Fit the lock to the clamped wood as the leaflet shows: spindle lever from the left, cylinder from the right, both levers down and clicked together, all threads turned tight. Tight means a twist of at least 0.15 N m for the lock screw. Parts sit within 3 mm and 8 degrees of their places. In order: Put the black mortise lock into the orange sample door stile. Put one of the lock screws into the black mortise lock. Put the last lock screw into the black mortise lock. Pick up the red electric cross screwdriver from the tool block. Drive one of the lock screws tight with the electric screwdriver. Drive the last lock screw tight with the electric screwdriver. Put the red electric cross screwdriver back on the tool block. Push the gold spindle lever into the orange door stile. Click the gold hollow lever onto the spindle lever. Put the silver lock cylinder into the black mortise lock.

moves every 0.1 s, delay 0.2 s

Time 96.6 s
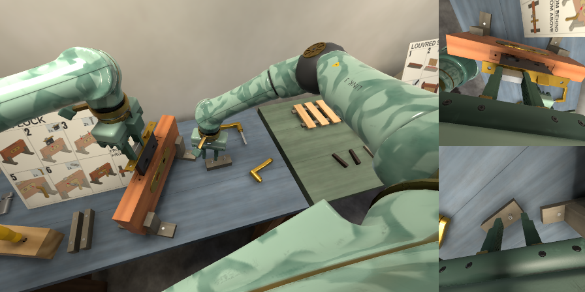C553 R494651353500600500401500517032e549553337 L448602324500600500517500599034e401542269

L499498497
L501498497
L502498498
L502498499
L502498500
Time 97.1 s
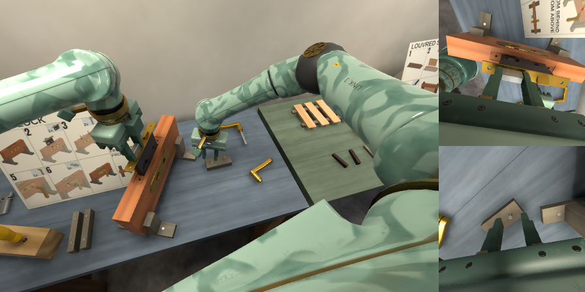C553 R494651352500600500401500517032e549553337 L448603323500600500517500599034e400543269

L501499500
L500500500
L500501500
hold
hold
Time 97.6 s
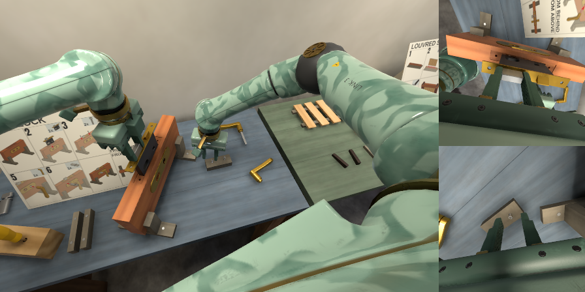C553 R494651353500600500401500517032e549553337 L448603323500600500517500599034e401543269

hold
L500500499
L500502499
hold
hold
hold
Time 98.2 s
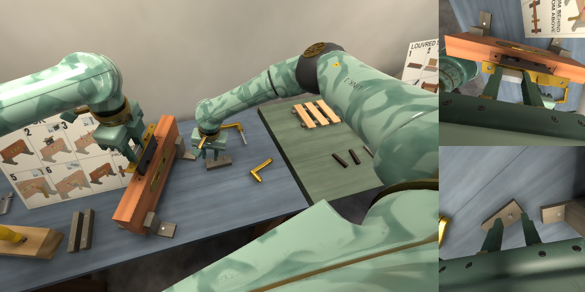C553 R494651352500600500401500517032e549553337 L448604323500600500517500599034e400544269

hold
L501504500
L501511500
L501520499
L500526499
L500524499
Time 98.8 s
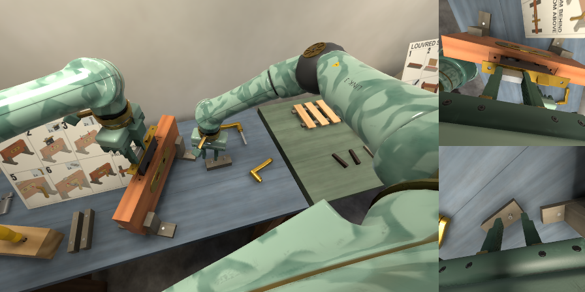C553 R494651353500600500401500517032e549553337 L448607323500600500517500599034e401546269

L501518500
L501512500
L501508499
L501504499
hold
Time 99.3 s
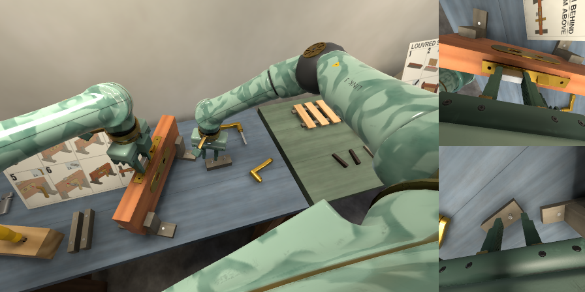C553 R494651352500600500401500517032e549553337 L448618323500600500517500599034e402553268

hold
R503503503500500499493 L501503499500500500514
R505507505499500499490 L501501499
R505513504 L500493500
R503517502 L497484499500500500504
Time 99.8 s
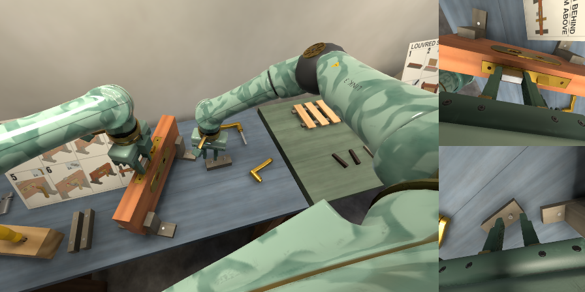C553 R494652353500600500401500517028e549554337 L448620323500600500517500599035e403554269

R501516500 L486479494
R500510500500500500478 L472477488500499500506
R499505500 L458480483
L449483481500499500505
R501502499 L446484480
